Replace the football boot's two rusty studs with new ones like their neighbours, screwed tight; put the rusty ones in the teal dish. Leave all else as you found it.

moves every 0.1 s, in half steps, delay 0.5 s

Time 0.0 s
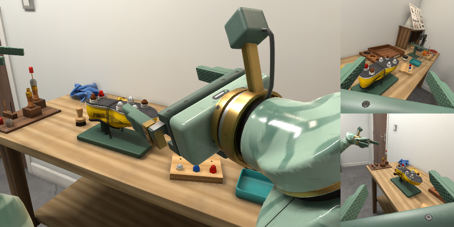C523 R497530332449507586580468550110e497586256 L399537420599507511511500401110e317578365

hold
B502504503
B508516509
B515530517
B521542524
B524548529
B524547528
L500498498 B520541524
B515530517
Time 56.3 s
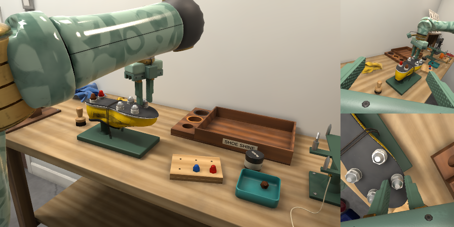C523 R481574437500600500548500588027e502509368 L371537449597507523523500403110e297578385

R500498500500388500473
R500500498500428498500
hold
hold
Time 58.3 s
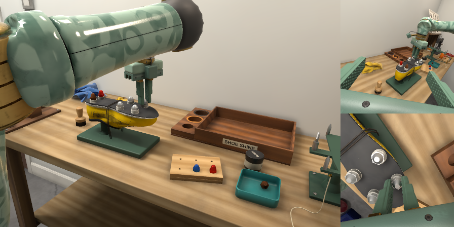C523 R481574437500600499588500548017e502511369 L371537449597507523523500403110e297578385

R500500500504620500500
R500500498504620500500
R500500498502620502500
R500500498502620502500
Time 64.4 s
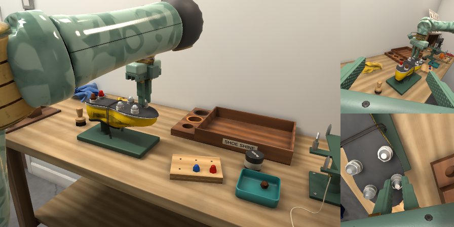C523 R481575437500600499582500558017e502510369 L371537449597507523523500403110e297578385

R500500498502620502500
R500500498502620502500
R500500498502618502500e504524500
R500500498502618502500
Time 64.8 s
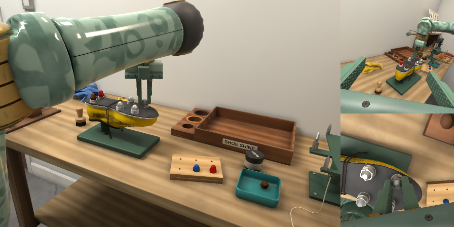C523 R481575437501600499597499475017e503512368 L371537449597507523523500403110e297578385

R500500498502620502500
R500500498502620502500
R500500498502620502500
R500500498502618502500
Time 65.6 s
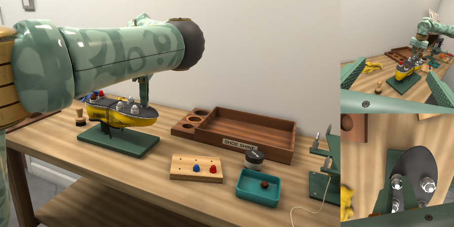C523 R481575437501600499468500405017e504520368 L371537449597507523523500403110e297578385

R500500498500504500500
hold
hold
R500500498500498500510
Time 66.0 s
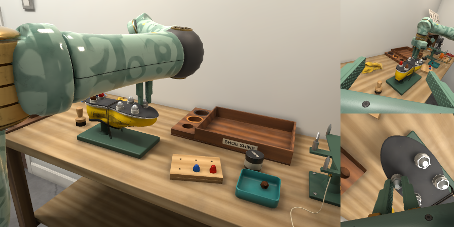C523 R481574437501600500408500461017e504523368 L371537449597507523523500403110e297578385

hold
R500500498500490500500
R500498500500450500500
R500498500500408500500
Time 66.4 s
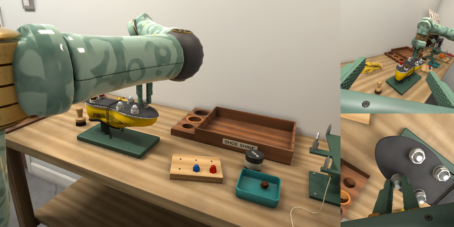C523 R481574437500600500407500463017e503523368 L371537449597507523523500403110e297578385

R500498500500386498500
R500500498500382498500
R498498500498380498500
R498498500498380500500
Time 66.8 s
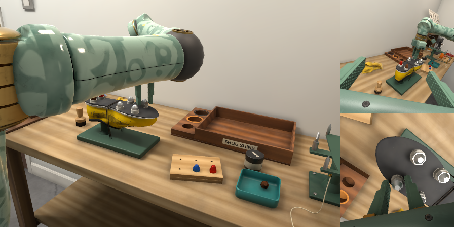C523 R481575437500600499413500450027e504523368 L371537449597507523523500403110e297578385

R500498500500380500500
R502498498500382498500
R500498498500380498500
R498498500498380498500
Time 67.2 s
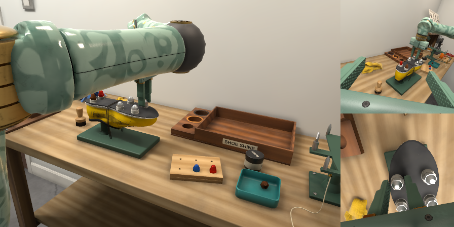C523 R481575437501600500480500402027e504518368 L371537449597507523523500403110e297578385

R498498500498380498500
R500500500500382500500
R500500500500380500500
R500498498498380498500
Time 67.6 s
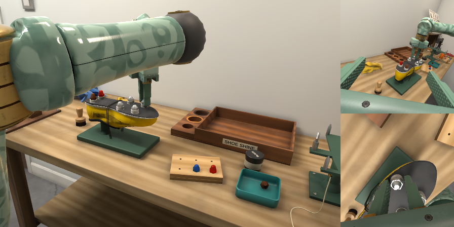C523 R481575437500600500563500422027e504515368 L371537449597507523523500403110e297578385

R500498498498382498500
R500498500500380500500
R500500500500380500500
R500498500498380498500
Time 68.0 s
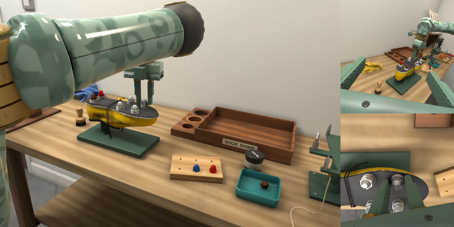C523 R481575437500600500600500498027e503511368 L371537449597507523523500403110e297578385

R500498500498380498500
R500498500500380498500
R500500498500382500500
R500498498498380500500
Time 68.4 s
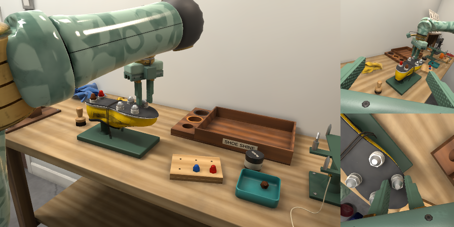C523 R481575437500600500557500582027e502509368 L372537449597507523523500403110e297578385

R500498498498380498500
R498498500500388498473
R498500500500430500500
R500500500500472500500
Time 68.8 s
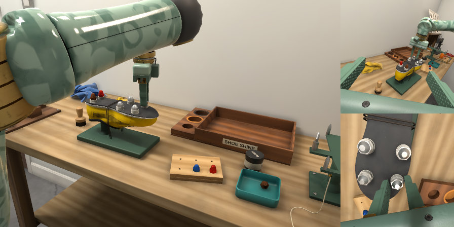C523 R481575437500600500485500599027e502507368 L371537449597507523523500403110e297578385

hold
R500500500500508500500
R500500500500550500500e502510500
R500500500500592500500
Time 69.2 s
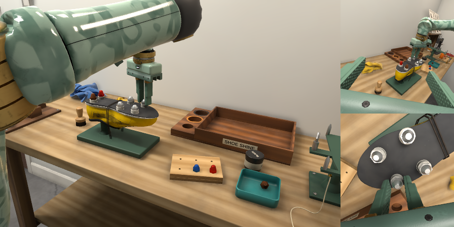C523 R481575437500600500423500563017e501505368 L371537449597507523523500403110e297578385

R500500500500614502500
R500500500502618502500
R500500500502620502500
R500500500502618502500
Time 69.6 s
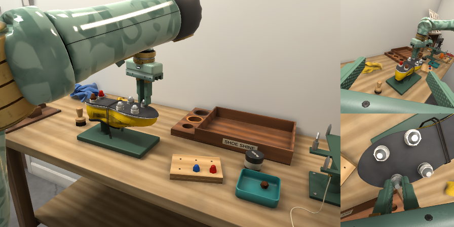C523 R481575437500600500438501578017e501506369 L371537449597507523523500403110e297578385

R500500500502620502500
R500500500502620502500
R500500500502618502500
R500500498502618500500
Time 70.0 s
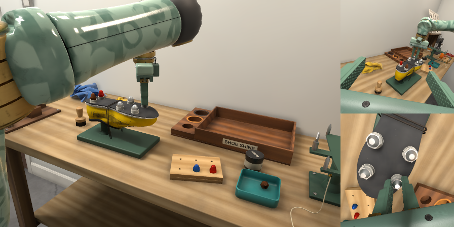C523 R481575437501600499508501600017e502508369 L371537449597507523523500403110e297578384

R500500498502618500500
R500500498502620500500
R500500498502620500500
R500500498502620500500e506522498
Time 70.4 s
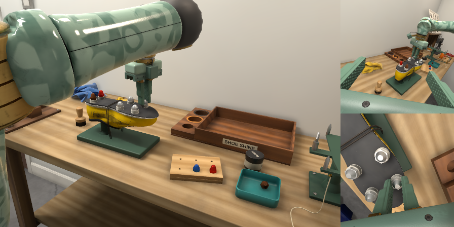C523 R481575437500600499581501559017e502510369 L371537449597507523523500403110e297578384

R500500498502618502500
R500500498502618502500
R500500498502620500500
R500500498502616500500
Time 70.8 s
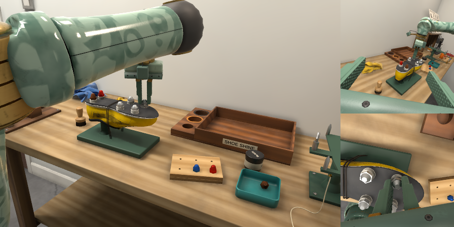C523 R481575437500600499594499465017e503512369 L371537449597507523523500403110e297578384

R500500498502598502500
R500500498502576502500
R500500498502556500500
R500500498500540500500
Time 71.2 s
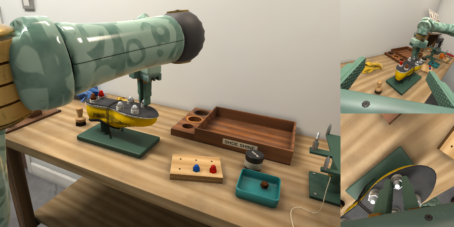C523 R481575437500600499544499410017e503516368 L371537449597507523523500403110e297578385

R500500498500526500500
hold
hold
R500500498500504500510
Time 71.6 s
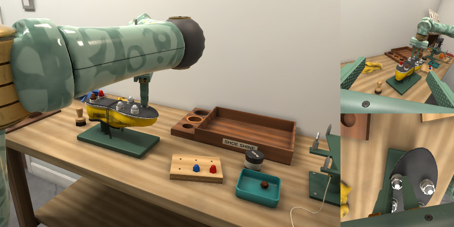C523 R481575437500600500489500401017e504518368 L371537449597507523523500403110e297578385

hold
hold
hold
hold
